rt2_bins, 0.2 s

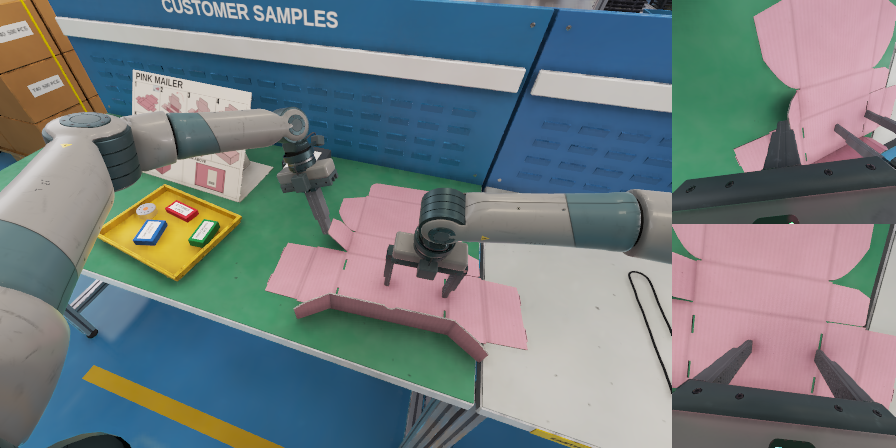R 563 -55 16, 18 0 -98, 0 -100 0, 116. L 656 176 49, -19 -37 -91, -3 -93 38, 0. Base. Head 14 45. Camera 129 21 612, 68 17 -71, 24 -97 0

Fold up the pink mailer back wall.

0 128 128 128 128 128 128 24 127 110 133 143 117 138 255 128 128 128 128 128
